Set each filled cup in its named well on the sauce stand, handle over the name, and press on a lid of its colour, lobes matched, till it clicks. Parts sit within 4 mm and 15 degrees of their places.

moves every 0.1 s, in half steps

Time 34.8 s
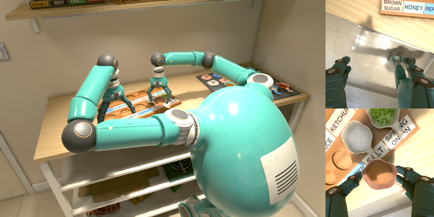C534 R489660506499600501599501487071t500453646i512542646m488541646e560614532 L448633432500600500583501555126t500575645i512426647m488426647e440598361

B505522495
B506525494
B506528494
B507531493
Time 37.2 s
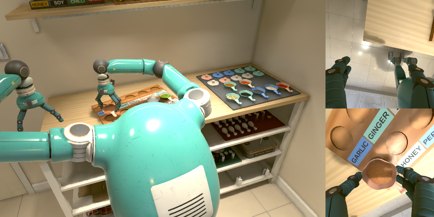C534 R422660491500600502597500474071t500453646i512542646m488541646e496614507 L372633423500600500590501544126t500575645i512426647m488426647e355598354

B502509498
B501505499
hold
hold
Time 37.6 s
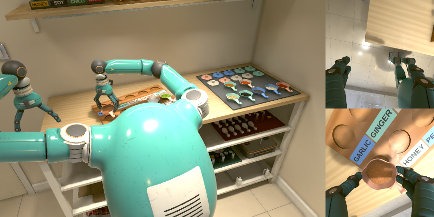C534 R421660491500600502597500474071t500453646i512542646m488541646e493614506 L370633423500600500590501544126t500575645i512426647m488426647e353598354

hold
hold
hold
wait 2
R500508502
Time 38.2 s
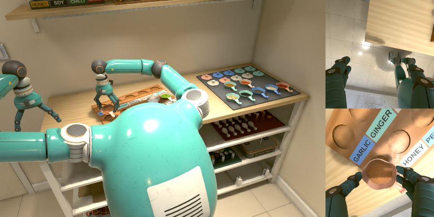C534 R421660491500600502597501474071t500453646i512542646m488541646e494614506 L370633423500600500590501544126t500575645i512426647m488426647e353598354

R501518504498500502500
R501524504493498503500
R501526504493498503500
R501526504496498501500
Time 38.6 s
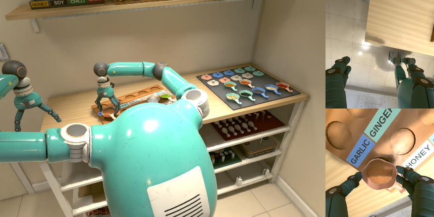C534 R421665491498600498597501475071t500453646i512542646m488541646e495618507 L370633423500600500590501544126t500575645i512426647m488426647e353598354

R502526502
R500524500
R500520500
R500516500
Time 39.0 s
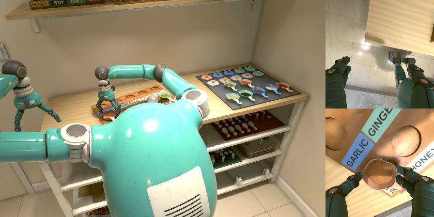C534 R421670492498600498597501475071t500453646i512542646m488541646e495621508 L370633423500600500590501544126t500575645i512426647m488426647e353598354

R500512500
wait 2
R500500500
hold
Rt500505499i500496500m500496500
Rt500502500i500499500m500499500
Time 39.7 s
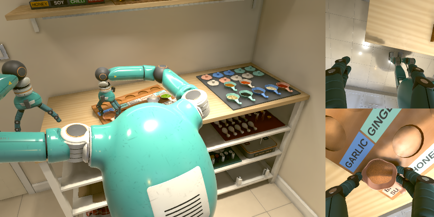C534 R421671492498600498597501475071t500453646i512542646m488541646e496621508 L370633423500600500590501544126t500575645i512426647m488426647e353598354

R500498500t500499500i500501500m500501500
Rt500498500i500502500m500502500
R500498500t500497500i500503500m500503500
Rt500496500i500505500m500505500
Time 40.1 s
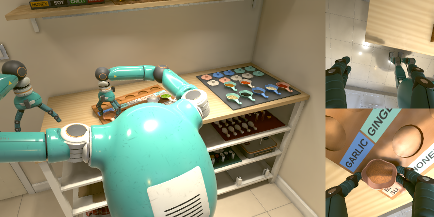C534 R421671492498600498597501475075t500451645i512543646m488543647e496621508 L370633423500600500590501544126t500575645i512426647m488426647e353598354

Rt500488500i500514500m500514500
Rt500492500
hold
hold
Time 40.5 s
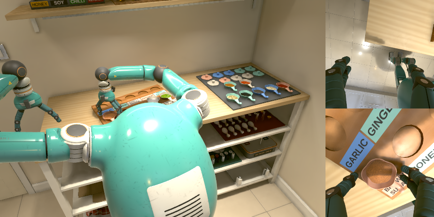C534 R421671492498600498597501475097t500442646i512556647m488555647e496621508 L370633423500600500590501544126t500575645i512426647m488426647e353598354

hold
hold
R500482500
R504462501
R527454506
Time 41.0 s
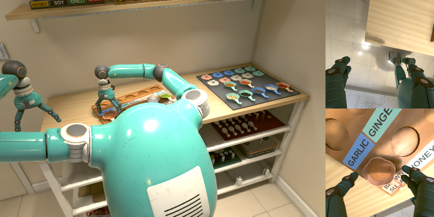C534 R421667492498600498597501475098t500442646i512557646m488557647e496619508 L370633423500600500590501544126t500575645i512426647m488426647e353598354

R557458512500502500500
R588474519498504500500
R611492526498504500500
R623500528500504500500
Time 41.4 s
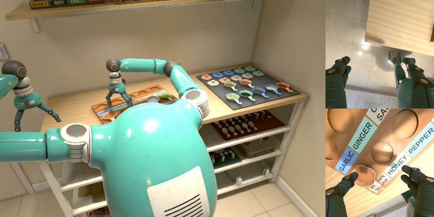C534 R439661496498600497596501473098t500442646i512557646m488557647e513617513 L370633423500600500590500544126t500575645i512426647m488426647e353598354

R627502527500504498500
R627502527500504498500
R623500528500506498500
R625500526498506498500
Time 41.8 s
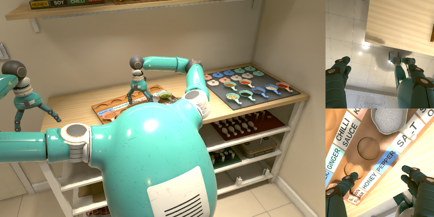C534 R466662502498600498595502470098t500442646i512557646m488557647e541617514 L370633423500600500590500544126t500575645i512426647m488426647e353598354

R625500526498506498500
R623500528500506498500
R623500528500506498500e627468441
R625500528500506498500
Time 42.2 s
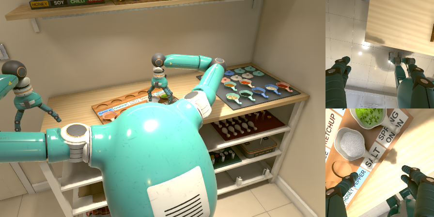C534 R494662508498600498594501465098t500442646i512557646m488557647e569613504 L370633423500600500590500544126t500575645i512426647m488426647e353598354

R625500526500506500500
R623498528502506500500
R625498528502506498500
R625498528500506498500
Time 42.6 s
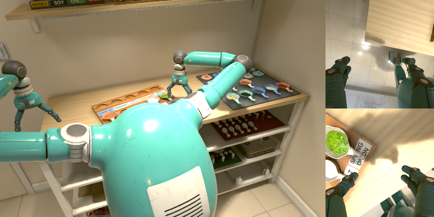C534 R521662514499600499592501461098t500442646i512557646m488557647e590603483 L370633423500600500590500544126t500575645i512426647m488426647e353598354

R623498528500506500500
R622498530502506500500
R624500530502506498500e522466427
R625500528502506498500
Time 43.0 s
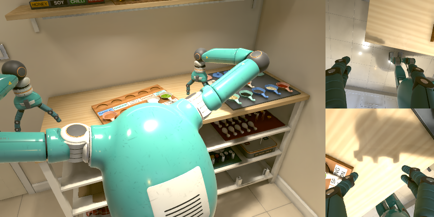C534 R548662521499600499590500457098t500442646i512557646m488557647e598592464 L370633423500600500590500544126t500575645i512426647m488426647e353598354

R623500528502506498500
R625500528500506498500
R622498530500504498500
R621500528502504498500
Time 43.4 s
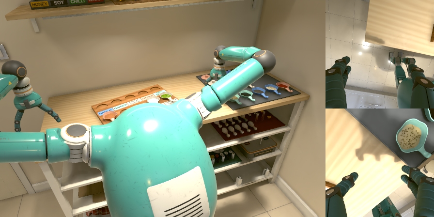C534 R576662527499600499589500454098t500442646i512557646m488557647e599589457 L370633423500600500590500544126t500575645i512426647m488426647e353598354

R613500526e505506497
R599504523502502498500e505512505
R578510518500502498500
R550518513500502498500
